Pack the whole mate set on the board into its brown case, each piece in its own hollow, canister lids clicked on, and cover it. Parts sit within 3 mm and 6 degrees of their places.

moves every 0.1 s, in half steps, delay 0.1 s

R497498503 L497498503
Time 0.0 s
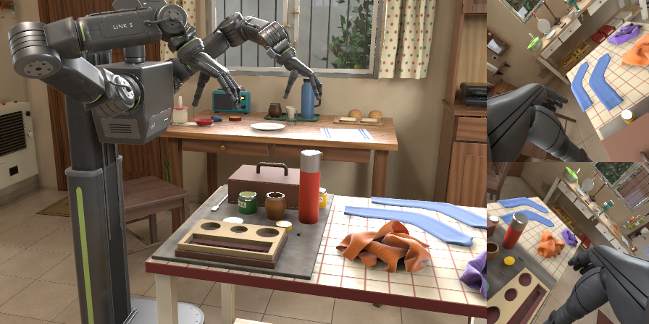C515 R482538525500600500598500480080t513490603i518589604m503590605r489590602l476588586e388508509 L543546616500600500402500519081t513510603i518411604m503410605r489410602l476412586e491497692

R497494503 L497494503
R497484503e503484500 L498484501e502488499
R498470501e503470500 L500470503e502472499
R500454503e503454500 L500454503e502456499
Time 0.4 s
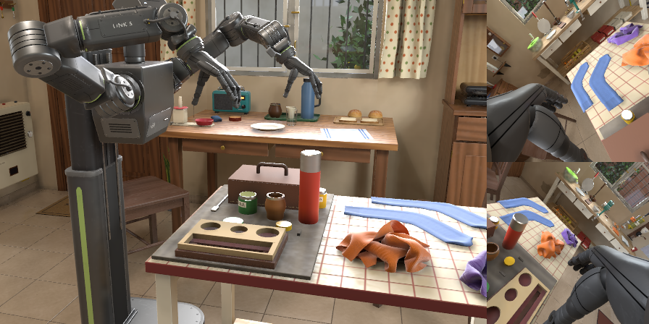C515 R482536525500600500598500480080t513490603i518589604m503590605r489590602l476588586e388506509 L543544616500600500402500519081t513510603i518411604m503410605r489410602l476412586e491495692

R498440504e503446500 L498442504e499448498
R498436504e503442500 L497438503e499446498
R497438503e501442502 L497438503e500446500
R497442503e501444502 L497442503e502448499
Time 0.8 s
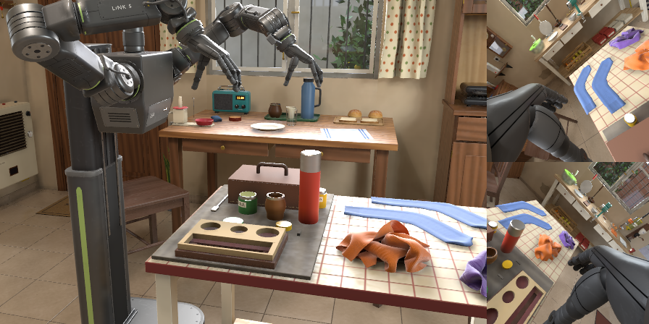C515 R482526525500600500598500480080t513490603i518589604m503590605r489590602l476588586e388497509 L543534616500600500402500519081t513510603i518411604m503410605r489410602l476412586e490486691

R497446503e503446500 L500446503e502448499
R498446504e502448499 L500448503e502448499
R500446503e503446500 L498446504e502448499
R500448503e503446500 L497448503e502450499
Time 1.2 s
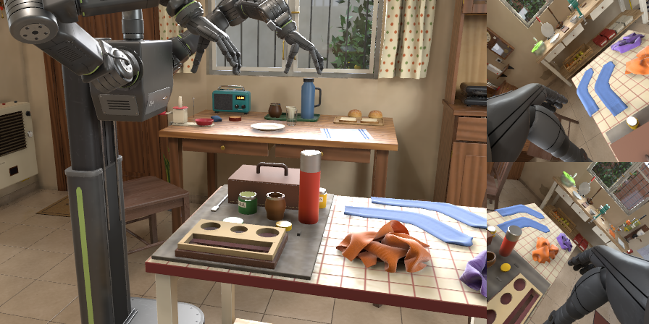C515 R482517525500600500598500480080t513490603i518589604m503590605r489590602l476588586e388488509 L543525616500600500402500519081t513510603i518411604m503410605r489410602l476412586e491477691

R497448503e502448499 L497448503e502450499
R497446503e502448499 L498448504e502448499
R497446503e502446499 L498448504e502448499
R497452503e502448499 L498454504e502450499
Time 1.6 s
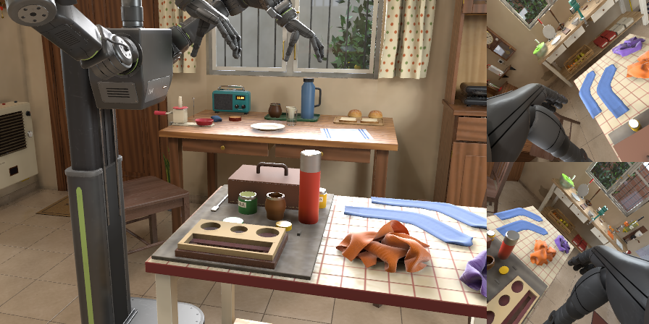C515 R482508525500600500598500480080t513490603i518589604m503590605r489590602l476588586e388479509 L543516616500600500402500519081t513510603i518411604m503410605r489410602l476412586e491468692

R498466504e500460497 L497466503e504460499
Re502476499 Le503476497
hold
hold
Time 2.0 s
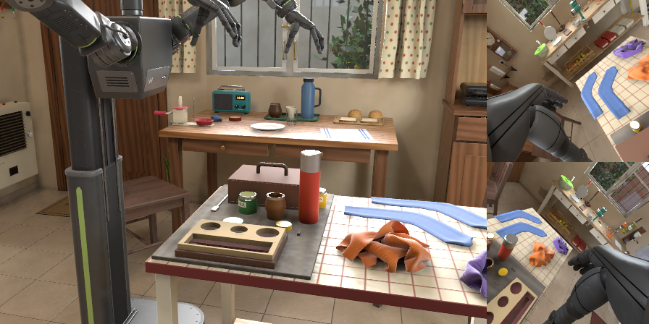C515 R482504525500600500598500480080t513490603i518589604m503590605r489590602l476588586e388474509 L543512616500600500402500519081t513510603i518411604m503410605r489410602l476412586e491463692

hold
hold
B500499499
B500492492
B500480482
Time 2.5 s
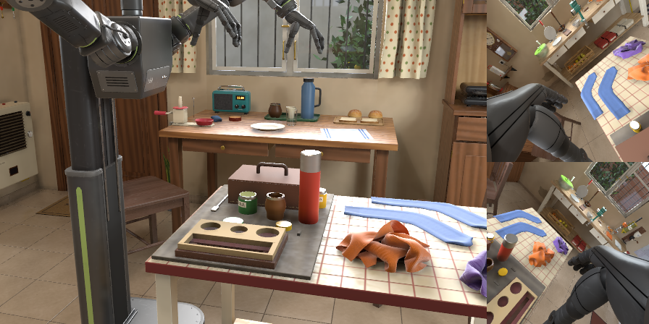C515 R482503524500600500598500479080t513490603i518589604m503590605r489590602l476588586e387474508 L543512615500600500402500520081t513510603i518411604m503410605r489410602l476412586e491463690

R495500494 B500467470
B500457461
B500450454
B499446450
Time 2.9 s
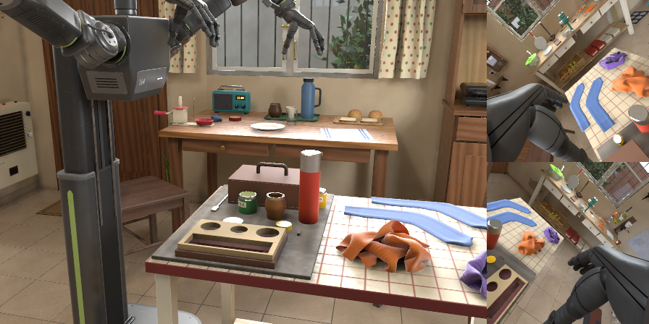C515 R466504499500600500595500469080t513490603i518589604m503590605r489590602l476588586e370474494 L537512582500600500405500531081t513510603i518411604m503410605r489410602l476412586e493462663

B499445449
B499447451
B499452456
B500461464
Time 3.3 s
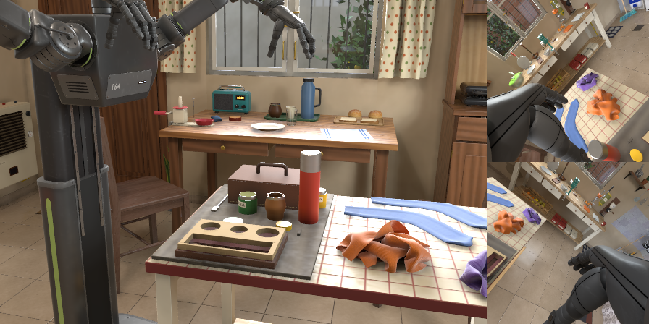C515 R441504469500600500590500456080t513490603i518589604m503590605r489590602l476588586e345474478 L523512541500600500410500544081t513510603i518411604m503410605r489410602l476412586e492462629

B500472473
B500484484
hold
L505498512
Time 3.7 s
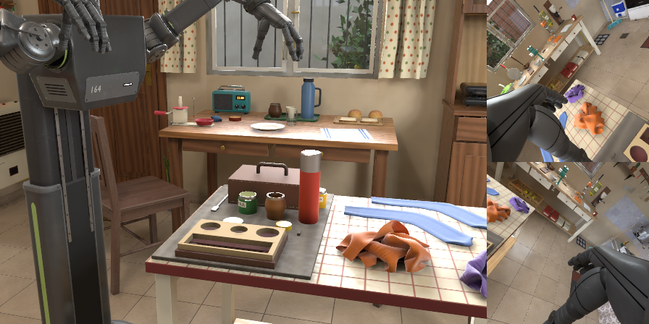C515 R430504459500600500587500451080t513490603i518589604m503590605r489590602l476588586e336473474 L516512527500600501413500549081t513510603i518411604m503410605r489410602l476412586e490463616

hold
hold
hold
hold
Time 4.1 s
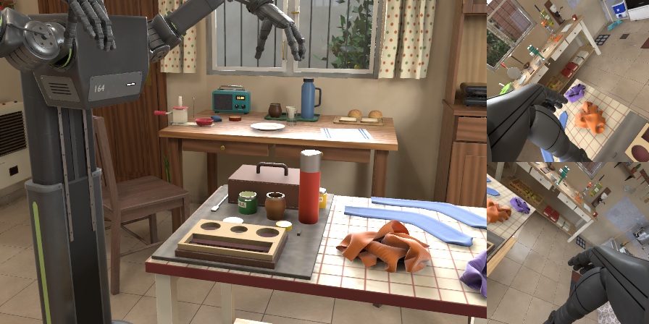C515 R431503460500600500587500451080t513490603i518589604m503590605r489590602l476588586e336473474 L517512529500600500413500548081t513510603i518411604m503410605r489410602l476412586e490463616

hold
hold
hold
hold
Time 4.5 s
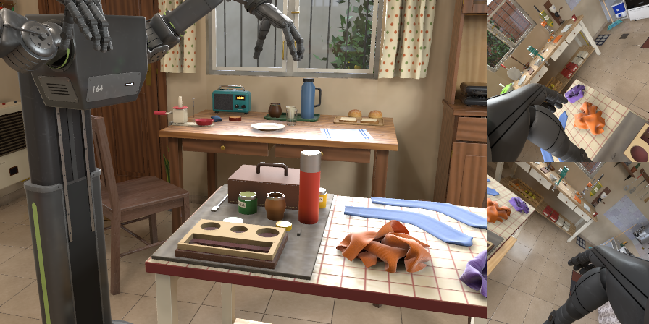C515 R431504460500600500587500451080t513490603i518589604m503590605r489590602l476588586e336473474 L517512528500600500413500549081t513510603i518411604m503410605r489410602l476412586e490463616

hold
hold
L497500503
L494514505501506502500
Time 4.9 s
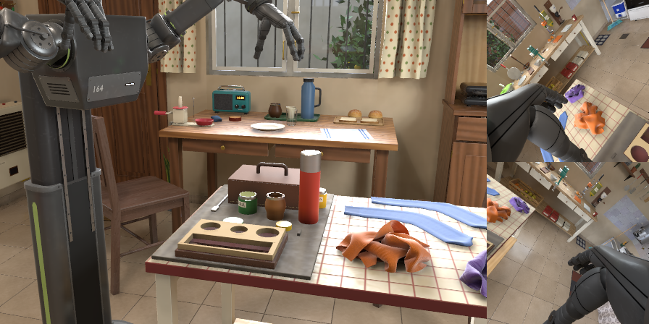C515 R431504459500600500587500451080t513490603i518589604m503590605r489590602l476588586e336474474 L517512528500600500413500549081t513510603i518411604m503410605r489410602l476412586e490463616

L488538507504518507500e524534507
L476566509507534512500e541564515
L466592515508548516500e553592526
L455610524506560516500e557618538
